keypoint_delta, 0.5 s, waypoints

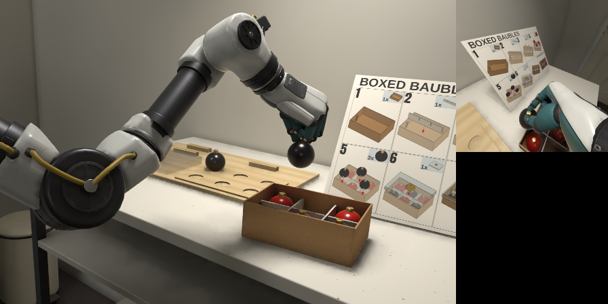R 143 152 741, 15 84 53, 96 0 -28, 1, tips 15 35 125, 16 57 127, 6 44 67, -10 42 60, -21 41 54. Base. Camera 315, 1 25 97, 100 -5 0

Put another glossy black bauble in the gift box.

R521529451507501498499501499t501507499i501493498m500500500r500500499l500500499 B500500500
